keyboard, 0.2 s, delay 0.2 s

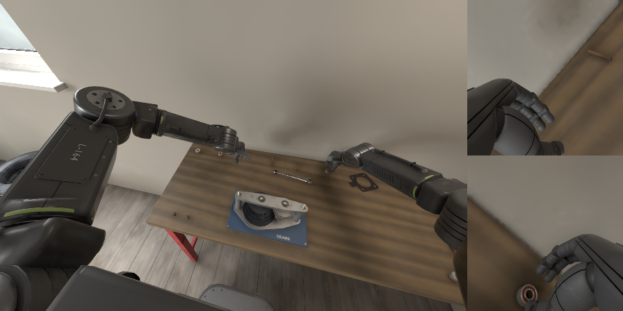R 435 567 470, 0 100 0, 27 0 96, 30, tips 12 18 105, 20 61 106, 6 60 105, -8 33 56, -18 33 50. L 19 509 467, -2 100 0, -39 -1 -92, 22, tips 13 -22 105, 18 -56 105, 3 -57 105, -11 -57 102, -23 -59 92. Base. Camera 1424, 0 72 69, 100 0 0

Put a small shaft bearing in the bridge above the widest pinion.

R> x1 L> a7 f9 w15
